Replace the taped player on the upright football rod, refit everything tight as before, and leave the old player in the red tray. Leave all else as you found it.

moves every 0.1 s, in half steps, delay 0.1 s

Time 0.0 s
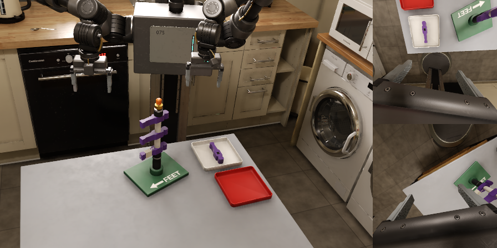C536 R427687554500600500600500505110e380610594 L529689578500600500400500495110e582589602

hold
R500494500 L500494500
R500480500e500482500 L500480500e500482500
R500462500e500464500 L500462500e500464500
R500450502e500452500 L500450500e500452502
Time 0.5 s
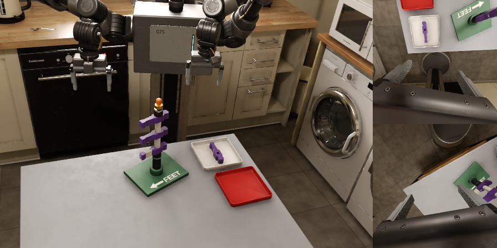C536 R427684553500600500600500505110e380609594 L529686578500600500400500495110e582588603

R500448502e502450502 L502448502e501452504
R500450500e502452502 L500450502e502454502
R500462500e500460498 L500464500e499460496
R500480500e499474496 L500480498e498472491
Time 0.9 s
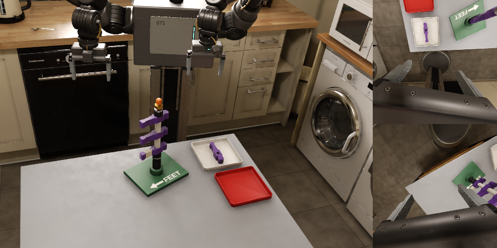C536 R427674554500600500600500505110e380599594 L529675579500600500400500495110e583578603

hold
hold
hold
hold
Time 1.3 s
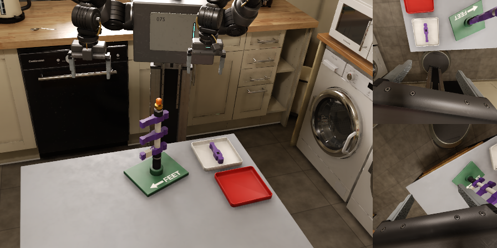C536 R427673554500600500600500505110e380595594 L529674578500600500400500495110e582575602

hold
B500500503
L500500500 B500500516
B500500534
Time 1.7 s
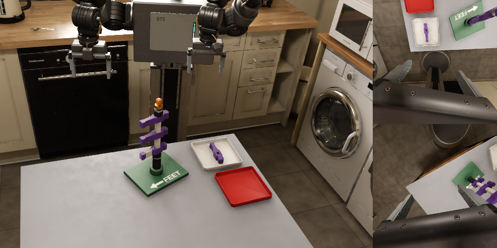C536 R427672553500600500600500506110e380595594 L529674579500600500400500494110e582575603

R506500499 L504500501 B500500548
B500500551
R506498499 L506500501 B500500543
B500500525
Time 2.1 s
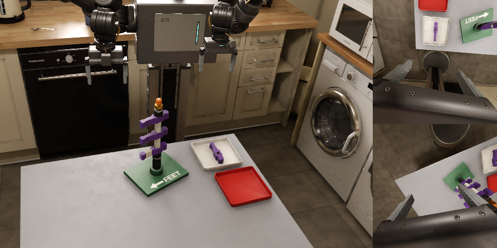C536 R445672545500600500598500519110e391595579 L542674584500600500402500481110e590575614

R494500501
R489502502 L490498500
L494500499
hold
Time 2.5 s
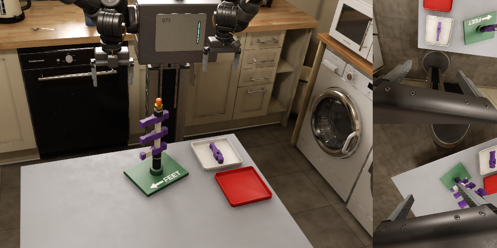C536 R447673543500600500598500522110e395595575 L544674585500600500402500478110e593575618

hold
R504498501
hold
hold
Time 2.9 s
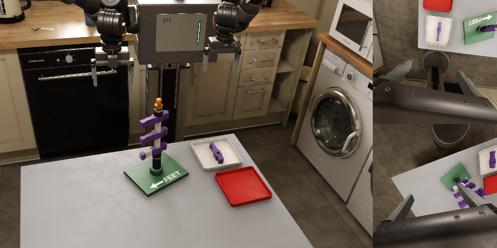C536 R448672543500600500598500522110e395596575 L544674585500600500402500478110e593575618

R513494494500492500460e518484501 L512494500500492500500
R533488488500482500460e538470501 L530488502500482500500
R554478482500472500460e558466497 L550482503500472500500
R568472476500466500460 L562478504500466500500
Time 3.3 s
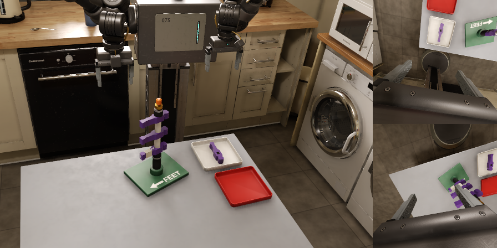C536 R451671542500600500596500529089e398593575 L547673585500600500405500470110e595575619

R574470473500462500469 L566476504500462500500e562512530
R572472473500462500500 L564476504500462500500e564516528
R571472471498462500500 L565476502500462500500e560518530
R573470471498462500500 L567476502500462500500e556520529
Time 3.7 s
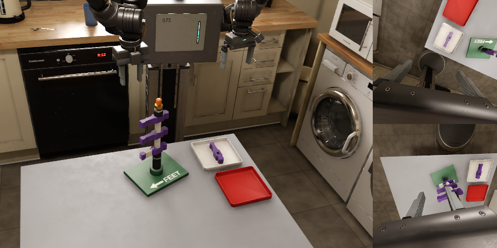C536 R466665536500600501585500553050e413587573 L561668586500600500415500447110e606576625

R572470473500462500500 L566474504500460498500e549518530
R570472474500462500500 L564474504500462498500e541512532
R564474475500464500500 L564476504500462500500e539512532
R553478477498470500500 L562476504500462500500
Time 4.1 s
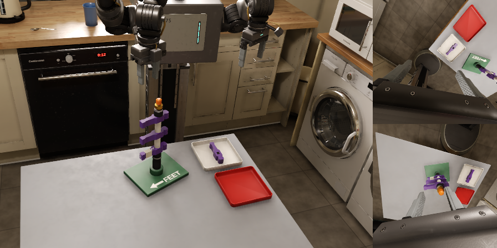C536 R481659531500600500567500574050e430584572 L574663587500600500433500426110e617580632

R537484485498480498500 L558478503500466498500
R522492492500488498500 L550480503500470498500
R507496495500494500500 L532486502500478498500
L518490501500488500500
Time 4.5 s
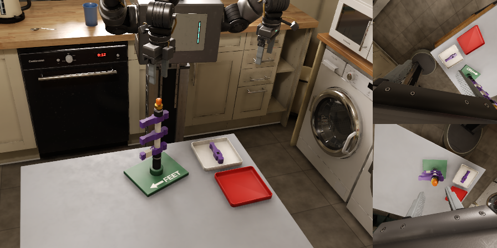C536 R488656528500600500557500582050e440583573 L586659587500600500452500412110e623581638

L508496500
L504500501500498500500
L500500500
hold
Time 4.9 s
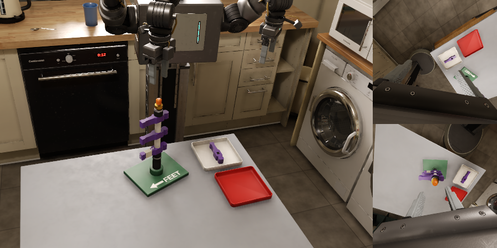C536 R488656528500600500556500583050e441583573 L588658587500600500456500410110e624582640

hold
hold
R500516500
R502534500
R502546500
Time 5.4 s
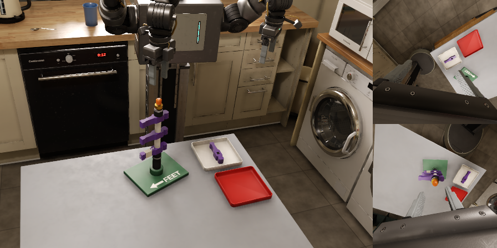C536 R488658528500600500556500583050e441583572 L587658587500600500456500410110e624582640

R500550498
R498552498
R500552498
R500550500e493522480
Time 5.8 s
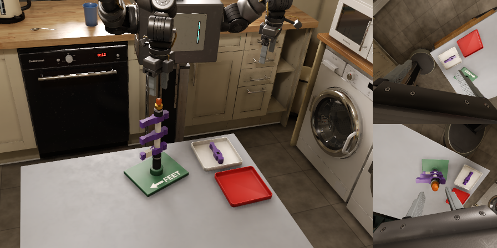C536 R488669528500600500556500583050e438588568 L587658587500600500456500410110e624582640

R500546498e495520485
R500536500
R500524500
R500512500
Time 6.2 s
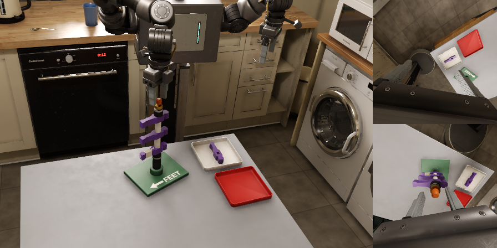C536 R488677527500600500556500583050e437593564 L587658587500600500456500410110e624582640

R500504500
hold
R500498500500500500460
R500498500500500500460
R500500500500500500460
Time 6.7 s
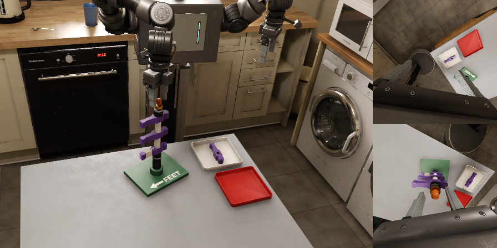C536 R488678527500600500556500583050e437594563 L587658587500600500456500410110e624582640

R500500500500500500460
R500500502500500500468
hold
hold
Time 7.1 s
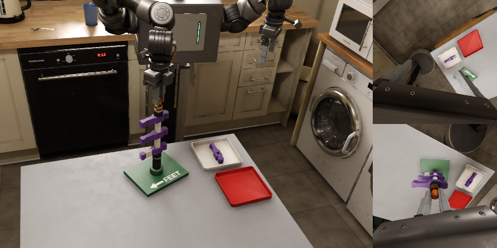C536 R488678527500600500556500583018e437594563 L587658587500600500456500410110e624582640

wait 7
R498490500
R498482502
R498472502
R496462501
